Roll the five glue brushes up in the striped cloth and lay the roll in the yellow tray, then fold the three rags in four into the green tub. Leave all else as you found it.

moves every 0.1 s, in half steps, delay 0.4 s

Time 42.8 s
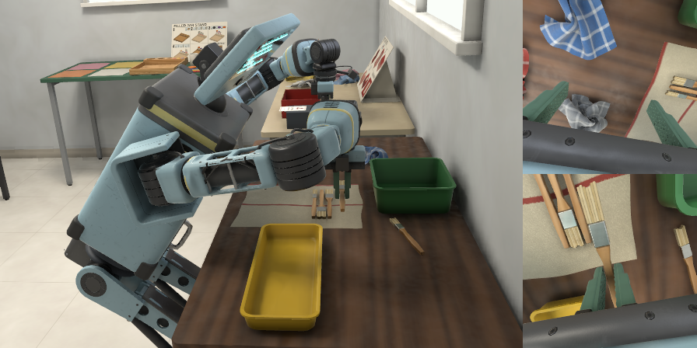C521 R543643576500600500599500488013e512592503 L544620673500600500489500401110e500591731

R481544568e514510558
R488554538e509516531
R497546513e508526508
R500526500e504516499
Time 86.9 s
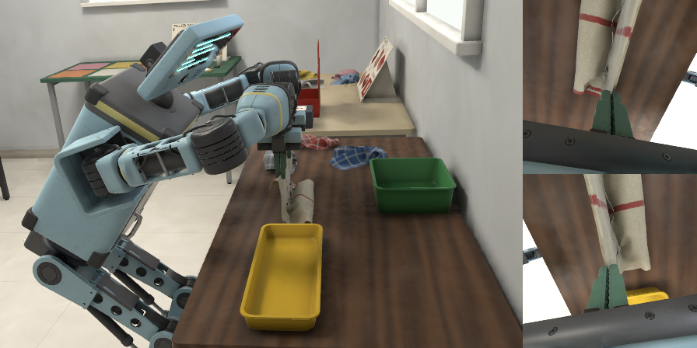C521 R506633588499600500599501488002e473586519 L511633630499600500401499511002e495590704

R506492499 L506490501
R502498500
hold
hold
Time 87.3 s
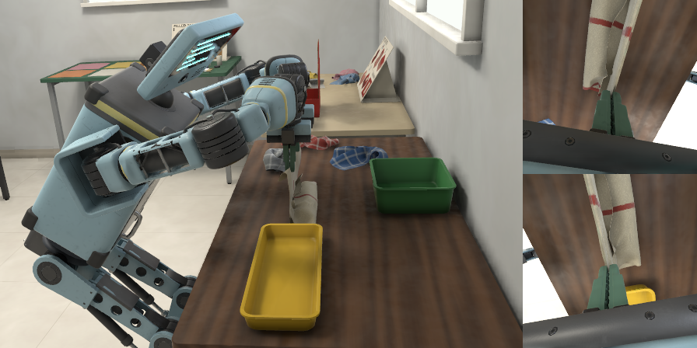C521 R512628588499600500599501489002e474584522 L517628629499600500401499511002e495588702

hold
hold
hold
hold
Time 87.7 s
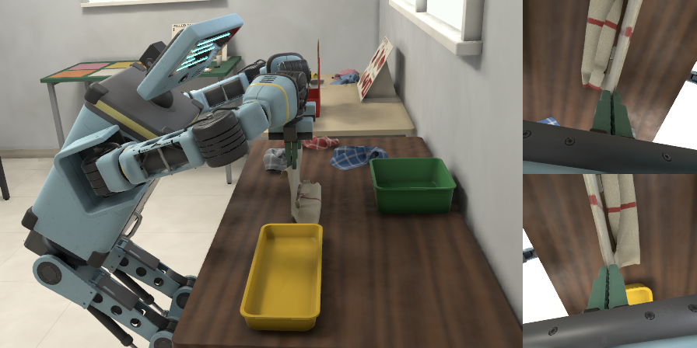C521 R513627588499600500599501489002e474584523 L518626629500600500401500511002e495588701

hold
hold
hold
hold
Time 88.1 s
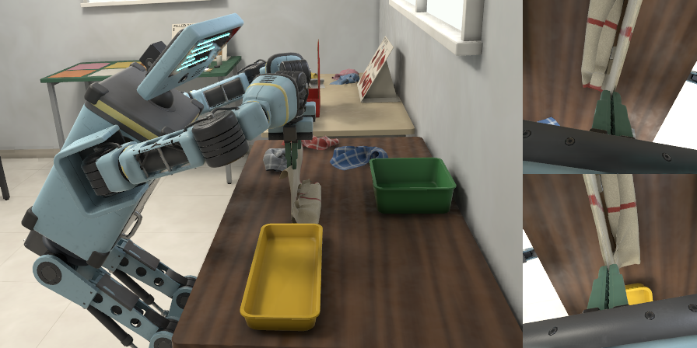C521 R513627588499600500599501489002e474584523 L518627629500600500401500511002e495588701

hold
R502496500 L502496500
R502492500 L502492500
R504486499500500498500 L504488501
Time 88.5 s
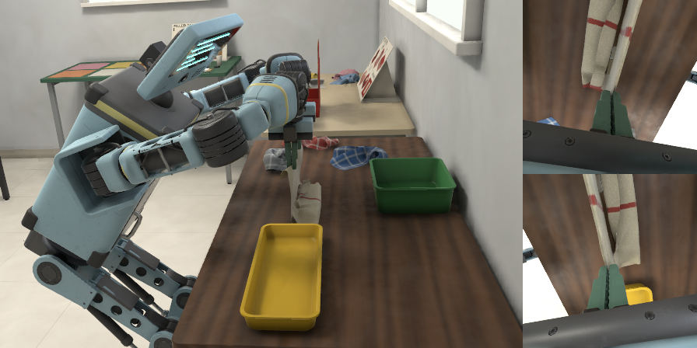C521 R513627588499600500599501489002e474584523 L518627629500600500401500511002e495588701

R504484499 L506484501
R506482499 L506482499
R506482499 L506482499
R506482499 L506484499
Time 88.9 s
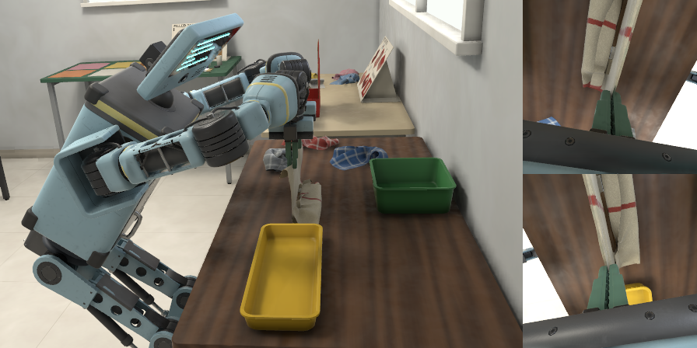C521 R513626588499600500599501488002e474584523 L518626629500600500401500511002e495587701

R506482501 L504484499
R504486501 L504486499
R502490500 L504490499
L502496500
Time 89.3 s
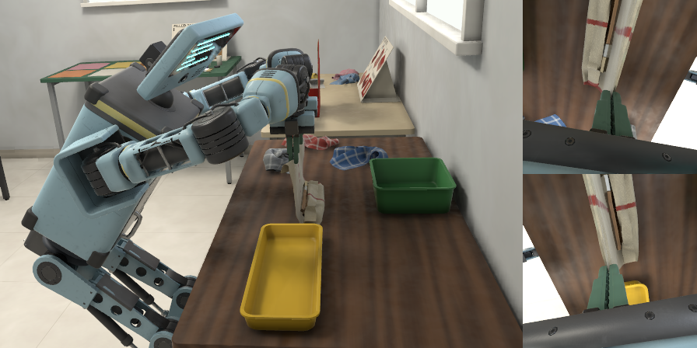C521 R514622588500600500599500488002e474582524 L519622629500600500401500511002e495586700

L500498500
hold
hold
hold
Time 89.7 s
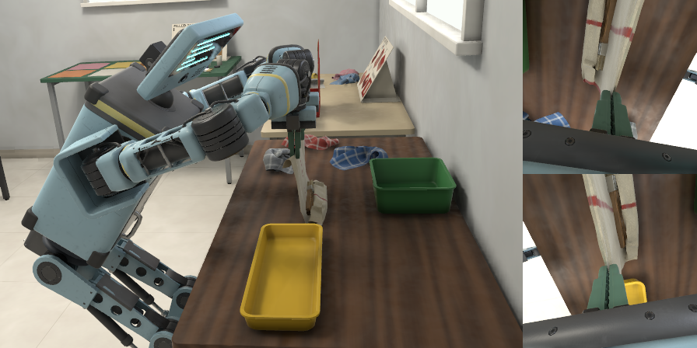C521 R515619588500600500599500488002e474581525 L520619628500600500401500511002e495585699

hold
hold
hold
R508500500 L508502500
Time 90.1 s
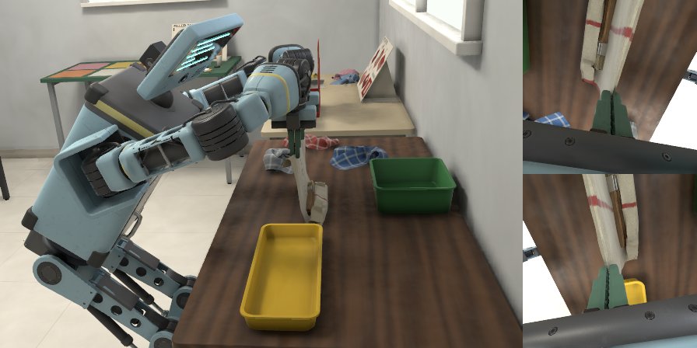C521 R515619588500600500599500488002e474581525 L520619628500600500401500511002e495585699

R518502498e499496504 L518504500500500498500
R530506495500500498500 L528506497e500496492
R538506495 L536506496
R540508495 L540506495
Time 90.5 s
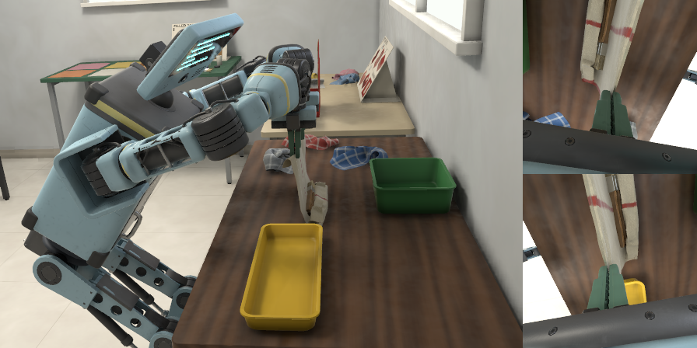C521 R515619588500600500599500488002e474581525 L520619628500600500401500511002e495585699

R540510495 L540510495
R540510495 L540510497
R540512495 L538512497
R540512495 L538514495
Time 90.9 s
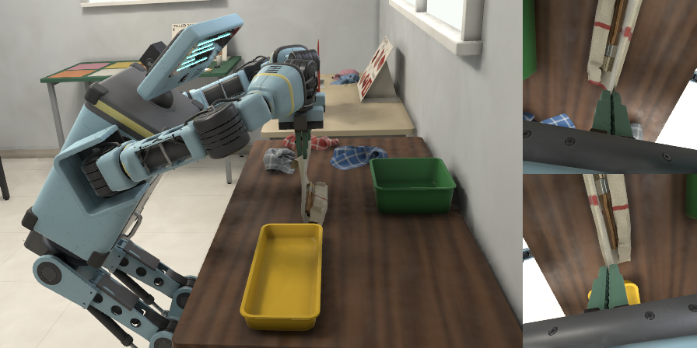C521 R521620587500600500599500488002e475581527 L526620628500600500401500511002e495584697

R538514495 L538514495
R536518496 L538516495
R536520496 L536520496
R534524496 L532526497
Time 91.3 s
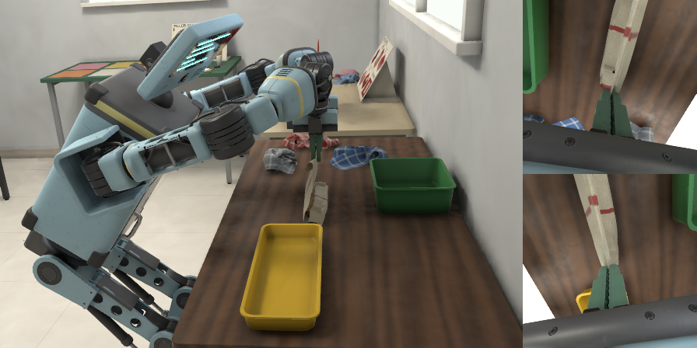C521 R530622586500600500599500489002e478583531 L534622627500600500401500511002e497586692

R532528497 L530528497
R530530497 L528528497
R528528495e506510517 L528528497
R526530496502500500500 L528530497
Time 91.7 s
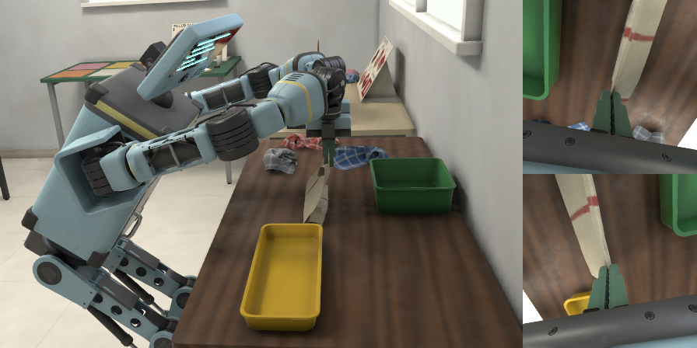C521 R538626585500600500599500489002e480586536 L542626626500600500401500511002e498589687

R524532496 L524534496500502500500
R522536497 L520536497e503512487
R520536497 L520536499
R516536498 L516536500
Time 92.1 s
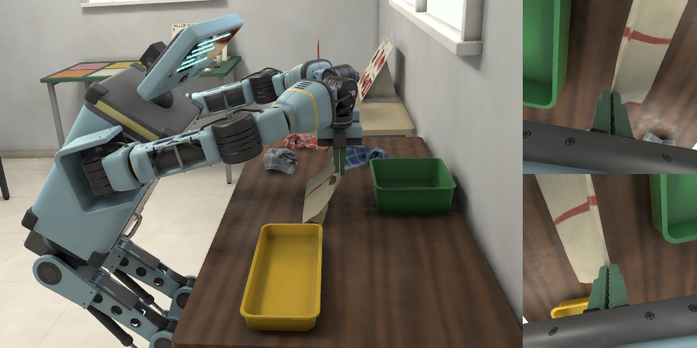C521 R544632584500600500599500489002e482589541 L549632625500600500401500511002e499592683

R514538499 L514538499
R512540497 L512540499
R508540498 L508540498
R504542499 L504542499
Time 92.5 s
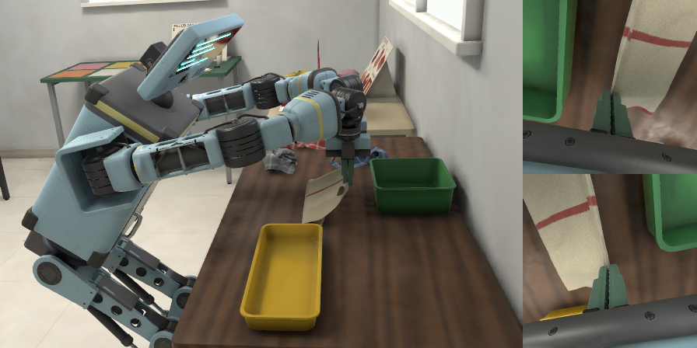C521 R549639584500600501599500489002e483594544 L554639624500600500401500512002e499595679

R500540500 L500538500
R496532501 L496532501
R494520501e498504490 L494522501
R496510501e499496496
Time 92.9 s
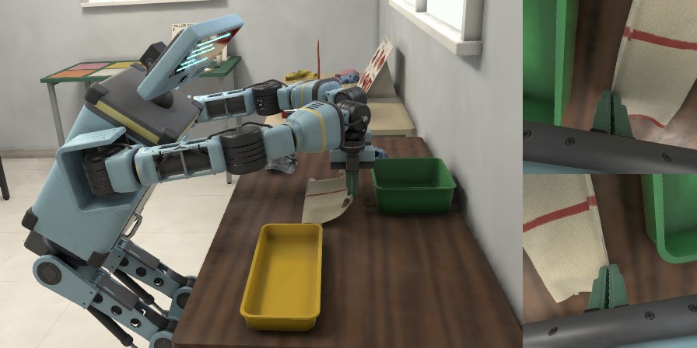C521 R552648583500600501599500489002e485599545 L556648624500600500401500512002e500600677

R498502500 L498504500
hold
hold
R500500500
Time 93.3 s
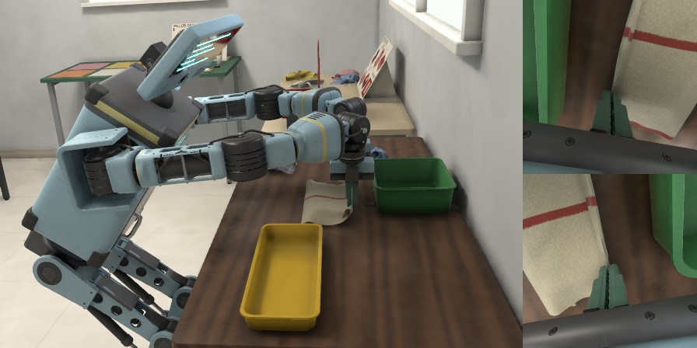C521 R551655583500600500599500489002e485602544 L556655624501600500401501512002e500604679

R500500500500502500538 L500498500500500500538
hold
L500500500
hold
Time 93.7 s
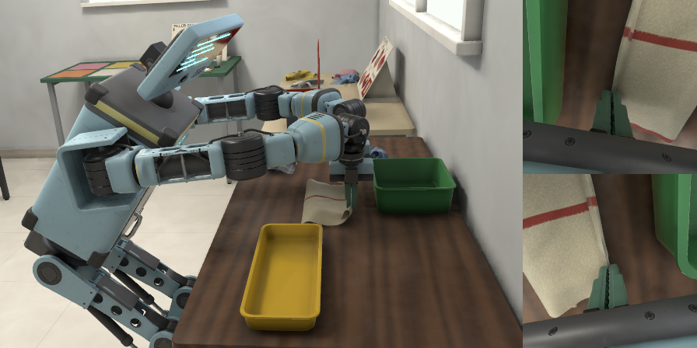C521 R551655584500600500599500489002e485601543 L555656624500600500401500512002e501604679

hold
hold
hold
hold
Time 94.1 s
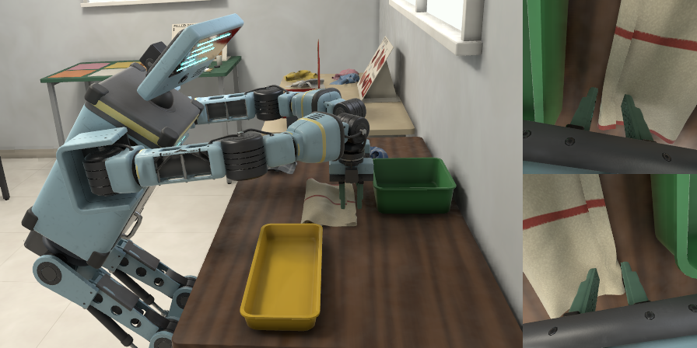C521 R551655584501600500599500488039e485601543 L555655624500600500401501512040e500604679

R500482500500498500540 L500480500
R498462500498498500540 L499460502500498500500e498476500
R489442505498500500540 L492440510500496500500e498464509
R480438509500500500540 L485432524500494502500e494458526
R476452510500498500527 L473442543500484500500e495468559
R474476510 L460460559500474500500e493480584
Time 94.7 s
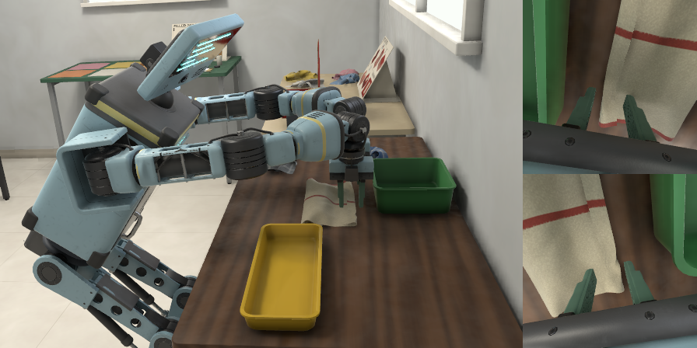C521 R551653583500600500599500488047e485601543 L556653624501600500401501512040e500604679

R472490513 L455472570500470502500e485484594
R470486513 L453470571500470500500e482486590
R466494512 L451478571500472500500e478492588
R469494516 L453478571500472500500e474492582
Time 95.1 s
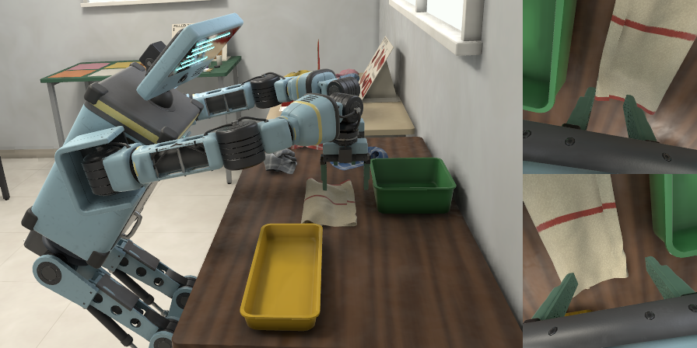C521 R546642585500600500599500489095e483594542 L551641631501600500400501503040e499596686

R469496518 L453478571500472502500e471494577
R472494519 L453474571500470502500e468490571
R470500528 L453476571500470502500e462494573
R468502538 L455476570500468500500e459494569
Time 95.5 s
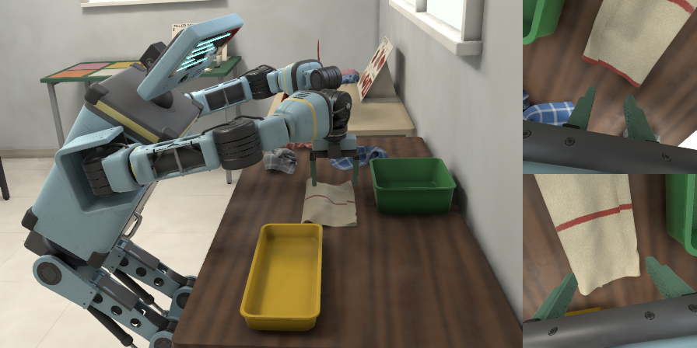C521 R540640588500600500599500489095e482592538 L541635646501600500402501481040e495593706

R471506552 L456476568500466500500e456494566
R475512561 L460476565500466502500e460494555
R482512554 L469482551500472502500
R489512540 L478488536500480502500
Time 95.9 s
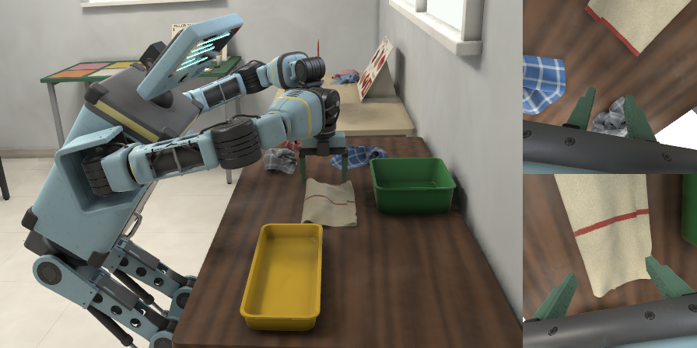C521 R533639593500600500599500489095e481591536 L530629662501600500408501460040e488592722

R494506520 L488494517500490500500
L497496505
hold
hold
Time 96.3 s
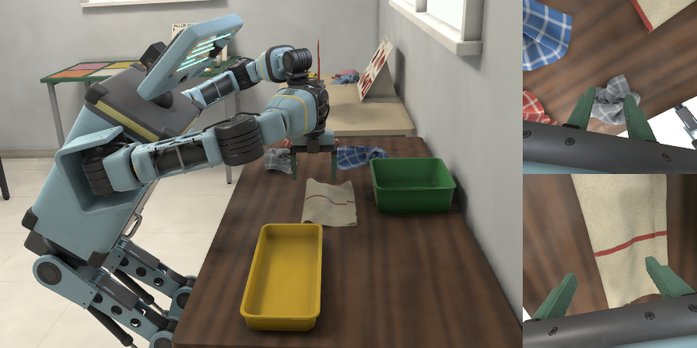C521 R528642605500600499599500489095e483591542 L522625674500600500420500440040e479591734

hold
hold
R502510501
R504520501500502500500
R508532500
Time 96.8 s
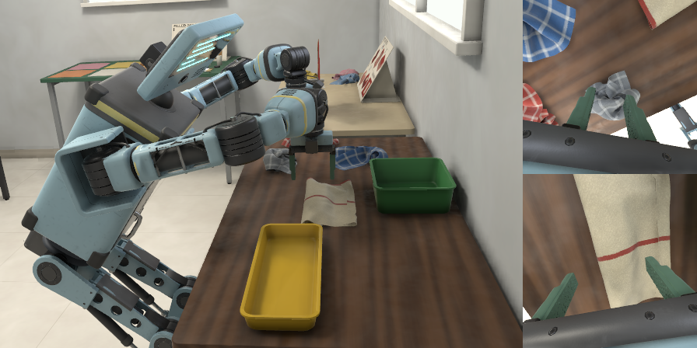C521 R528642606500600500599500489095e483592544 L522624676500600500422500438040e478591736

R508538500
R506542501500500502500
R504542501
R504544499e502516500
R501542498
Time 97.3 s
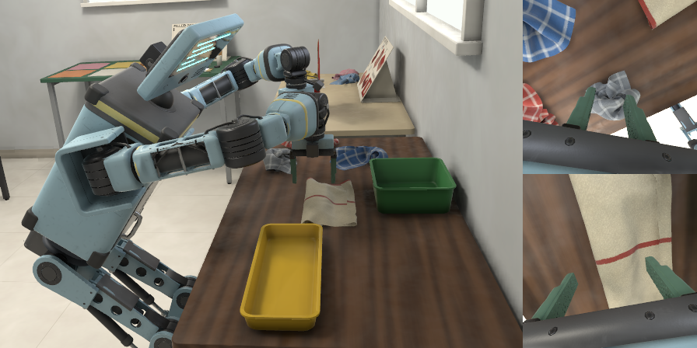C521 R529646606500600500599500488095e484594544 L522624676500600500422500438040e478591736

R500534500
R500526500
hold
hold
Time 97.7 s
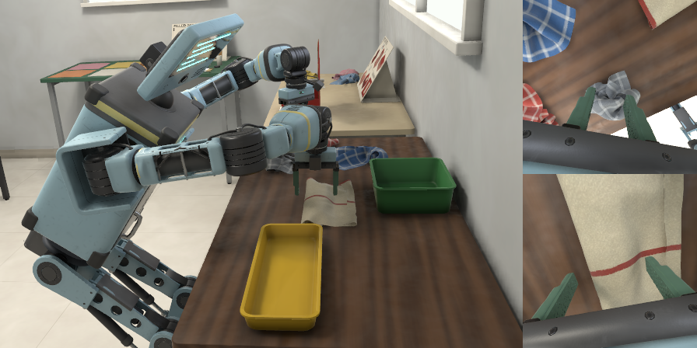C521 R530655606499600500599501488095e484599545 L522624676500600500422500438040e478591736

R500500500
hold
R500500500500500500496
hold
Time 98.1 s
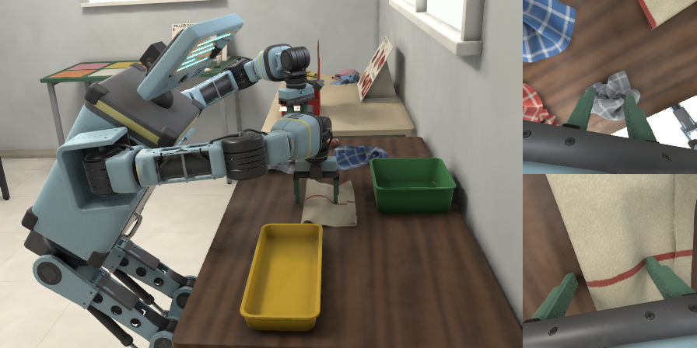C521 R530661606499600500599501488095e485602544 L522624676500600500422500438040e478591736

R500500500500500500496
hold
R500500500500500500496
hold
R500500500500500500496
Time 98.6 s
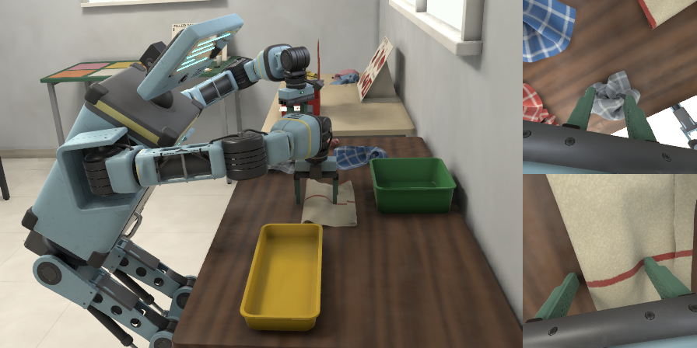C521 R530661606499600500599501488091e485602544 L522624676500600500422500438040e478591736

hold
R500500500500500500496
hold
R500500500500500500496
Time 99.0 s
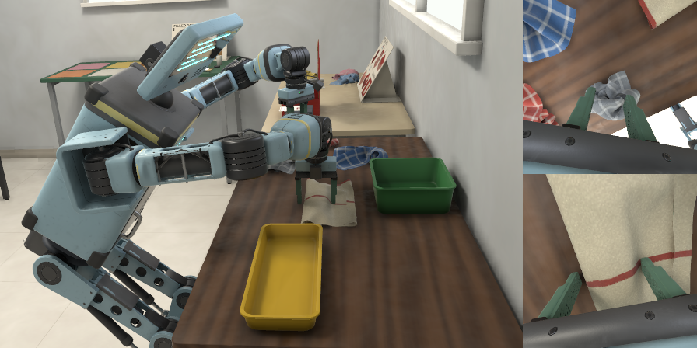C521 R530661606499600500599501488084e485602544 L522624676500600500422500438040e478591736

hold
R500500500500500500496
hold
R500500500500500500496
